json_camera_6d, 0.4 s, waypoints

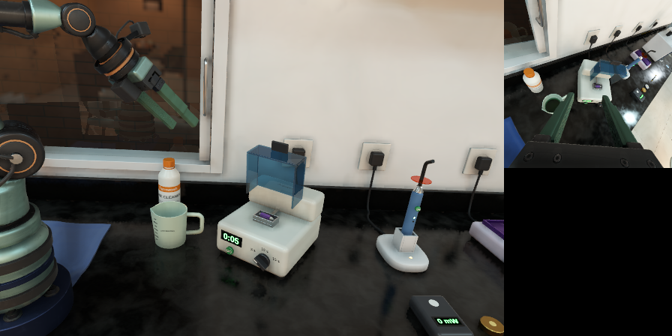R -137 -90 657, 52 55 65, 78 1 -63, 54. Camera 1366, 7 -93 -37
{"arm": {"position": [-0.137, -0.090, 0.657], "rotation": [0.350, -0.836, 0.423, 0.780, 0.009, -0.626], "gripper": 0.054}}

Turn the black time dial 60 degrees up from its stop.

{"arm": {"position": [-0.077, 0.006, 0.653], "rotation": [0.341, -0.709, 0.618, 0.809, -0.113, -0.576], "gripper": 0.041}}
